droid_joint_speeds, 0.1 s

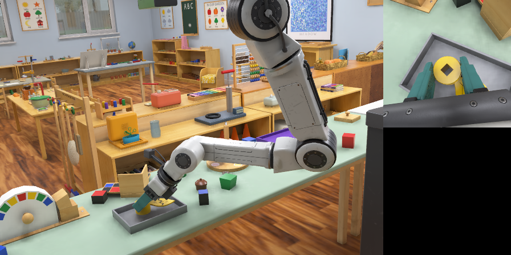R joints 108 30 -145 118 -164 48 1, 629 212 849, 53 47 -71, 67 -75 0, 44. Torso joints 565. Base. Camera -352 521 1368, 86 -43 -28, -47 -88 -7

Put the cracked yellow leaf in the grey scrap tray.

[0.10, -0.03, -0.06, -0.19, 0.06, -0.17, -0.14, 0.63, 0.009, 0.000, 0.000, 0.00]
